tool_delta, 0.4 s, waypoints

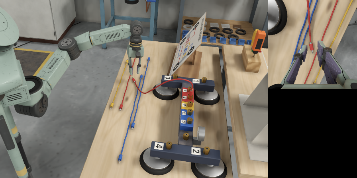R 16 938 1339, -3 99 -15, -98 -5 -17, 28. Base. Camera 1023, 1 62 78, 100 -1 0

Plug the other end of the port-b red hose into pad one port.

R501493528500473479500 B500500500
